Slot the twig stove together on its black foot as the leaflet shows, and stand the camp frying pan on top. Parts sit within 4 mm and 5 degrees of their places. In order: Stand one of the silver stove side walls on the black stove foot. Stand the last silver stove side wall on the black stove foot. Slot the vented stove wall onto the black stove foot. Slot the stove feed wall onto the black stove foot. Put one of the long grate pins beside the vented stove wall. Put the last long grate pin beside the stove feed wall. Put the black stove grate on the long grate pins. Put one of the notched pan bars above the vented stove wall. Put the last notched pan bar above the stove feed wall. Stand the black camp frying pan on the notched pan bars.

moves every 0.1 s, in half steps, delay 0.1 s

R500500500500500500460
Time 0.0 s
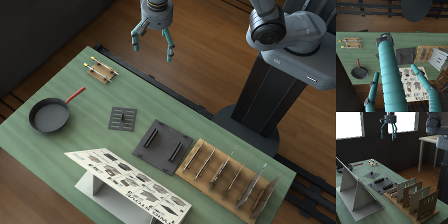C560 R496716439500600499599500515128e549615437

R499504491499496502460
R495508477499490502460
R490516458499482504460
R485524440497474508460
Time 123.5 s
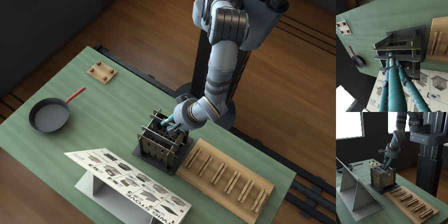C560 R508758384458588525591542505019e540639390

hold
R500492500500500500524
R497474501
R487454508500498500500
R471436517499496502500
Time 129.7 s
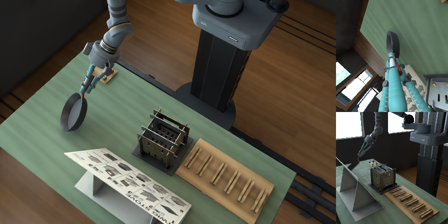C560 R426755420449578463537559572016e471639453

hold
R502498501500500500500
R500500500
hold
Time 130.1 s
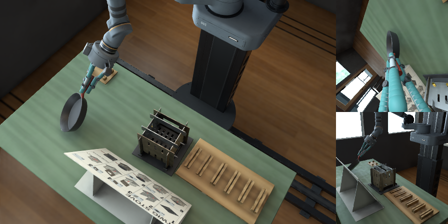C560 R426756420449578463537558572016e471639453

hold
hold
hold
hold
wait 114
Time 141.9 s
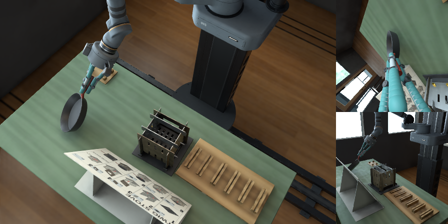C560 R426756420450578463537558572016e471639453

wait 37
R500498500498496506500
R501498503497490509500
R502498505495486513500
R502498505496482518500
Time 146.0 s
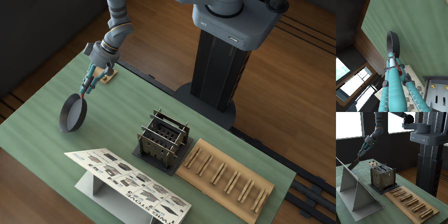C560 R426756420448575459531561573016e470641454

R501498503495480520500
R501498503496478518500
R502500505495478520500
R502500505493480519500
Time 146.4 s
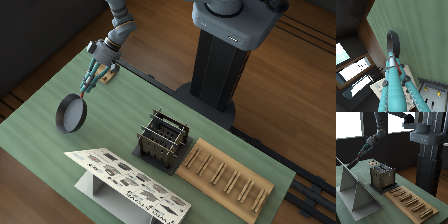C560 R426756421445566448510567574016e466647458

R503502503491480518500
R501500503491480518500
R502502505491480518500
R502504505491478518500
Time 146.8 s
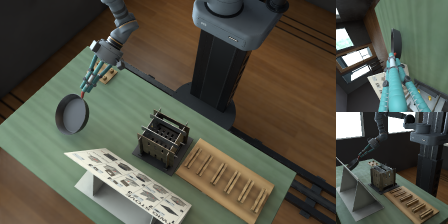C560 R427756421445556437492571570016e461656465

R502504507490480517500
R502506505490480517500
R503506503490480517500
R505506504488480517500
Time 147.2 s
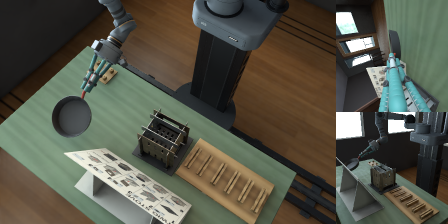C560 R427758422451542424469573561014e456666475

R504508508488480517500
R502510507488480517500
R502510505488480515500
R504510506486482514500
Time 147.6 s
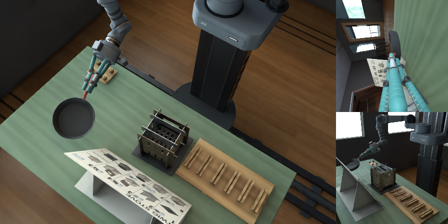C560 R428760423461529413451574547014e454678486

R504510506486482514500
R504510508487484512500
R502508505490488511500
R501506503493492508500
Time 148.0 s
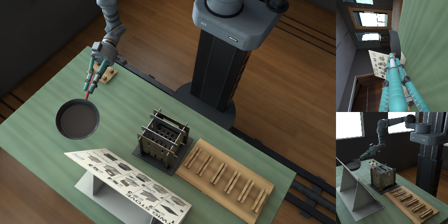C560 R429763424472517406438572531014e454690495

R502502501496496505500
R502500501497498503500
hold
R499498502
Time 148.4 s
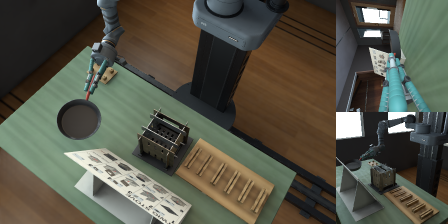C560 R429763424474514404435571528014e454694496

hold
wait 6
R503496499
B500499500
R506498496 B500497500
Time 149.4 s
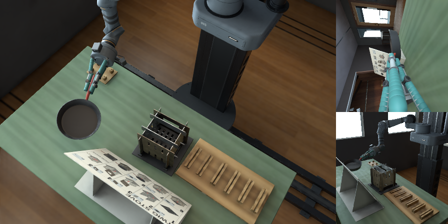C560 R429763424474514404435571528014e454694496

R508498494 B500496500
R508498494 B500494500
R512498491 B500493500
R514498490 B500492500
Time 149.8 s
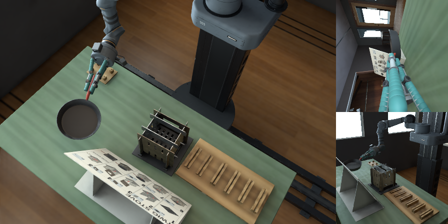C560 R429763424474514404435571528014e453693496

R517498489 B500491500
R517498487 B500489500
R519498488 B500488500
R520500486 B500488500
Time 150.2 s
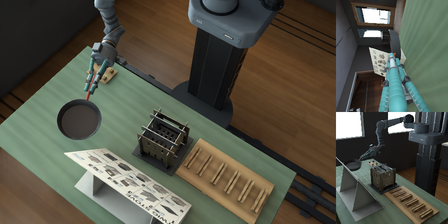C560 R430763424474514404435571528014e449693496

R522498485 B500487500
R526498482 B500486500
R523498483 B500485500
R525498483 B500485500
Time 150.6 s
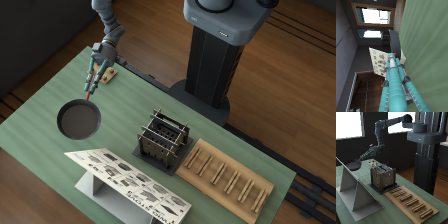C560 R430763424474514405435571528014e445693495

R528498482 B500484500
R528498480 B500484500
R526498480 B500483500
R526498480 B500483500
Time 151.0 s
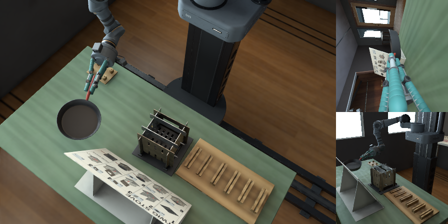C560 R430763424474514405435571528014e440694493

R528498480 B500484500
R526500480 B500484499
R528500480 B500484499
R526498482e516508472 B500484500
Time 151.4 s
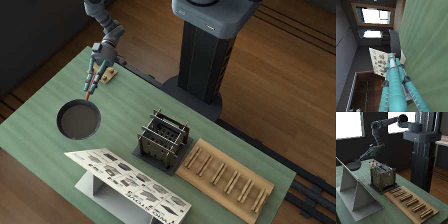C560 R429763424474514405435571528014e435695490

R523498483e512508472 B500485500
R525496483e508510473 B500486500
R523498483e508510473 B500486500
R523498483e509512474 B500487500
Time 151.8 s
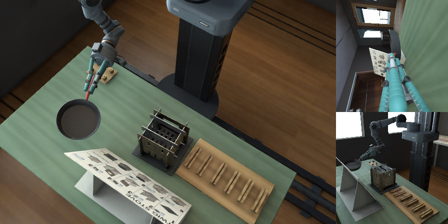C560 R429763424474514405435571529014e432696488

R519498488e512510479 B500488500
R519498490e511508481 B500489500
R517498489e507508481 B500490500
R515498488 B500492500
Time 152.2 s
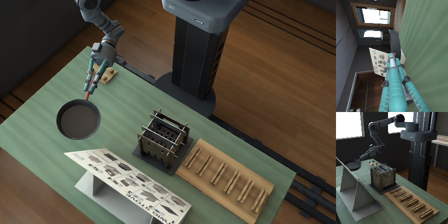C560 R429763424474514405435571528014e429697485

R512498490 B500493500
R511498493 B500494500
R508498496 B500495500
R503498497 B500496500
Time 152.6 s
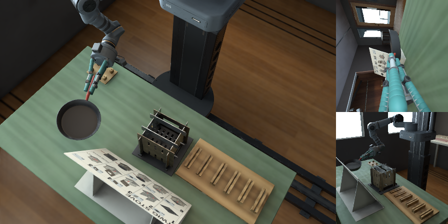C560 R429763424474514404435571528014e428698483

R503498497
hold
hold
hold
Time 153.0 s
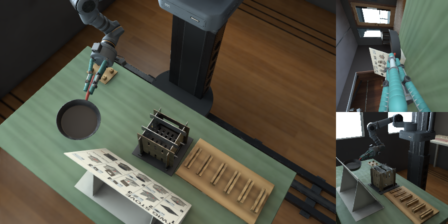C560 R429763424474514404435571528014e427698482

hold
R508492496498494499500
R517482493497488497500
R527468489493482495500
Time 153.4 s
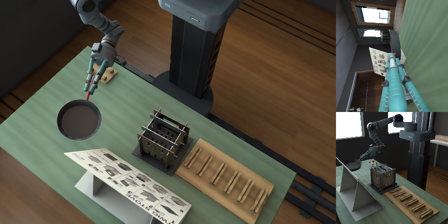C560 R430763424476515404435571527014e427697483

R537460486489476494500
R542456483490472492500
R543454481488472492500
R541452481488472492500
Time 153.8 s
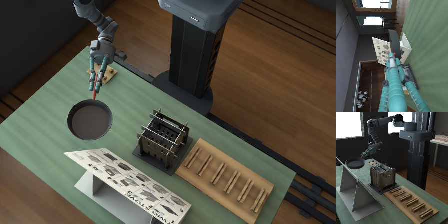C560 R438755421495511401436576512014e426690485

R541452481491472490500
R542454479493472491500
R542458477492472493500
R542468477492470493500
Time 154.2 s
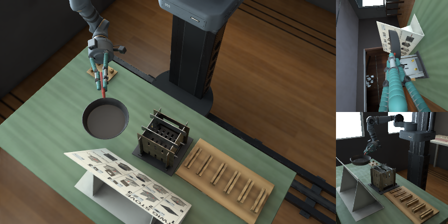C560 R447745416518506402441580494014e425682485

R540476476493470495500
R538482476496472499500
R539488474496472499500
R539494474496470499500
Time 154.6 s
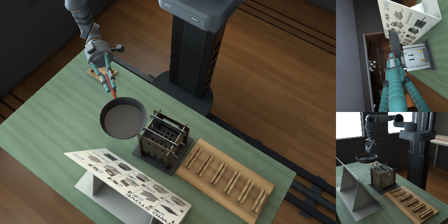C560 R456740411541502409447582478014e427678480

R537498473496470499500
R536502470498472499500
R537504469498474499500
R535504468498472499500
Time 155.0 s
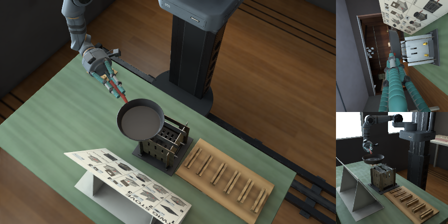C560 R465739405562501422454582465014e429680472

R536506470496472499500
R532508471496474499500
R528510474498476499500
R522508480498482499500
